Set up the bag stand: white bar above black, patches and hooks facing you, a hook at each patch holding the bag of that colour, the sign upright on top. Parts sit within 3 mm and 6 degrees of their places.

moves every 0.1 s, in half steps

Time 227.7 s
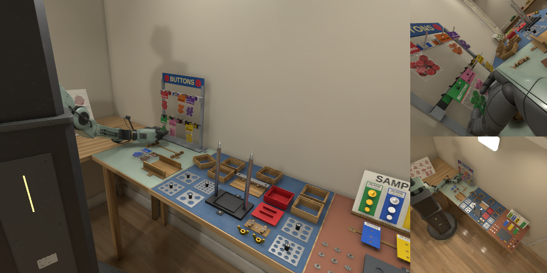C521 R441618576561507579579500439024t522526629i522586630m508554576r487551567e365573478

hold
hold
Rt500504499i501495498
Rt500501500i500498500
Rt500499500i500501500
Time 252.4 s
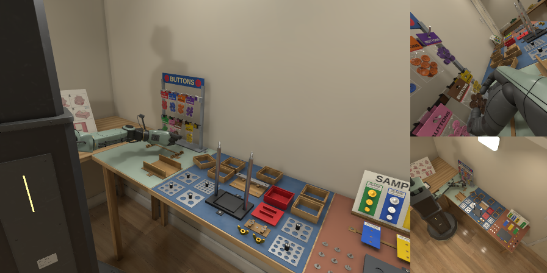C521 R464616551559525577579500439024t522527629i522585631m508554576r486552568e367586451

R507506508507500495500
R505504507507500495500
R504504509507500495500
R506504510508500493500
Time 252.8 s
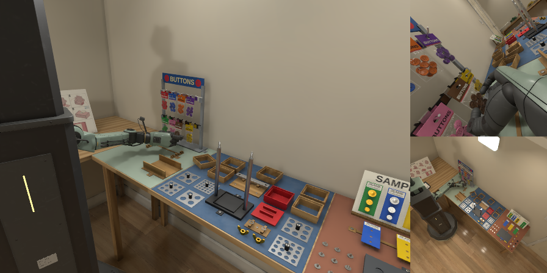C521 R465617553560517578579500439024t522527629i522585631m508554576r486552568e369584455

R507504508508500493500
R507504508507500495500
R505504507507500495500
R503502506507500495500
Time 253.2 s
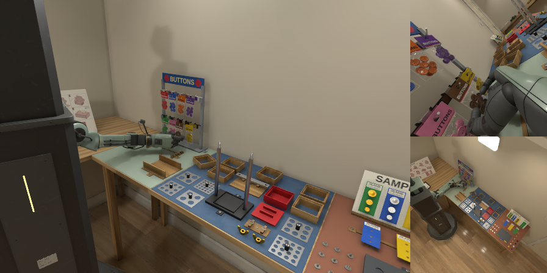C521 R467618555561510579579500439024t522527629i522585631m508554576r486552568e371582459

R503502504
hold
hold
hold
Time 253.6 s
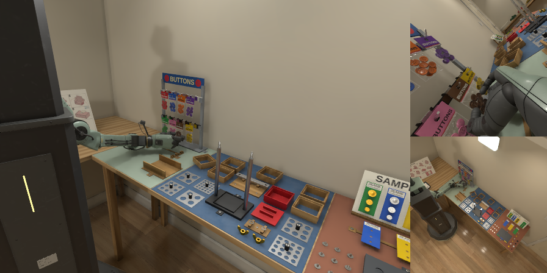C521 R467618556561507579579500439024t522527629i522585631m508554576r486552568e372581461

Rt500503499i501497499
Rt499500500i500499500
Rt500499500i500501500
hold
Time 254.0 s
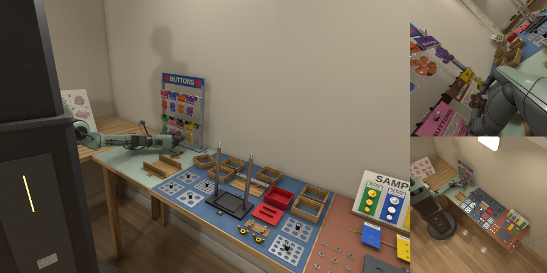C521 R467618556561508579579500439024t522526629i523585631m508554576r486552568e372581461

Rt501498500i500502500
Rt500498500
Rt499497500i499503500m500499504r500499503
Rm500499508r500498507
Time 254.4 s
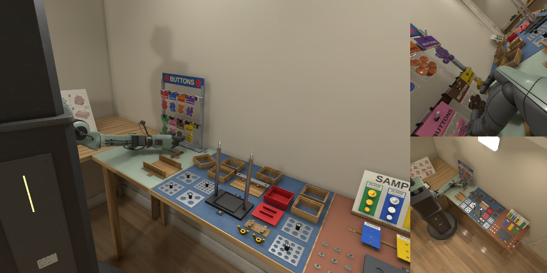C521 R467618556561508579579500439028t522524629i522588631m508554577r486551569e372581461

Rm500498509r500497508
Rm500500507r500498507
Rm500500505r500499505
R498500499
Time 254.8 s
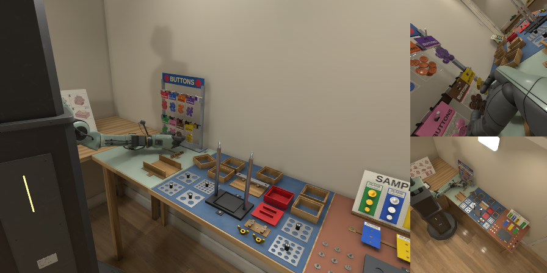C521 R467618556561508579579500439029t521523629i522589631m508552587r487548578e372581461

R496500495
R492500489m500500501
R490500485
R488500484
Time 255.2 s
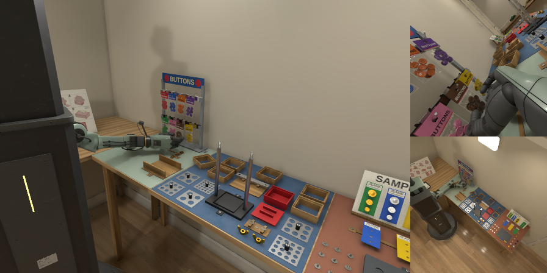C521 R465618553561508579579500439029t521523629i522589631m508552589r487548579e370583458

R492498489
R496500495
hold
hold
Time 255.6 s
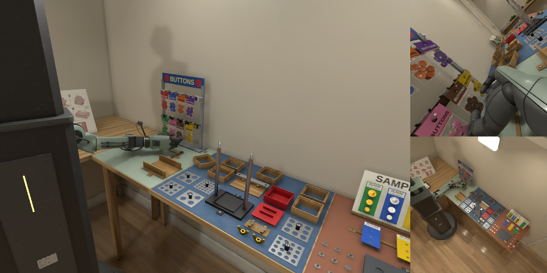C521 R465618552561508579579500439029t521523629i522589631m508552589r487548579e369584456

hold
hold
R500496500i500499500
R500480500500502500500t501503500i501496500
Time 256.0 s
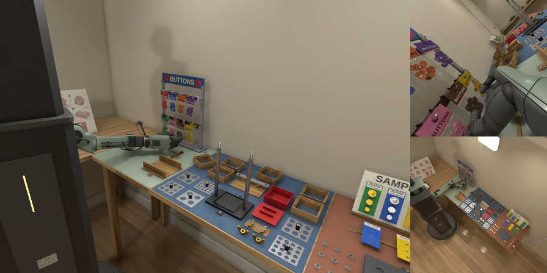C521 R465617552561508579579500439029t521523629i522589631m508552589r487548579e369584456

R500462500t501507500i501495500
R503446504499504502500t501510500i501495500
R504442505499506502500t500504500i500495500
R509456512t500501499i500495500
